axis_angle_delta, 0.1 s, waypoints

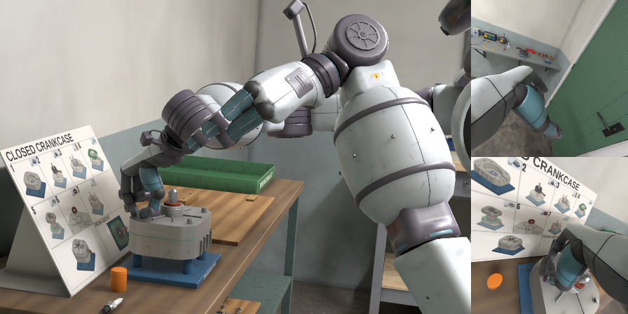R 782 128 980, 1 1 -100, 82 -57 0, 0, tips 23 41 134, 27 68 136, 9 55 79. L 531 588 1233, 79 5 -61, 9 -100 4, 68, tips 21 2 153, 21 -118 155, 9 -54 93. Base. Camera 272 1553 1380, 21 -96 -17, -97 -23 7

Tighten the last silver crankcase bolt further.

right position: 0.0 0.2 -0.4; rotation: -0.07 0.02 -1.00 6.5; thumb: 0.3 2.0 -1.0; index: 0.4 -1.8 -1.1; middle: 0.0 0.0 0.0
left position: 0.2 0.1 -0.2; rotation: -0.90 -0.13 -0.42 0.2; gripper: 6.7; thumb: 0.0 -0.1 0.0; index: 0.0 0.1 0.1; middle: 0.0 0.0 0.0
base: 0.0 0.0 0.0
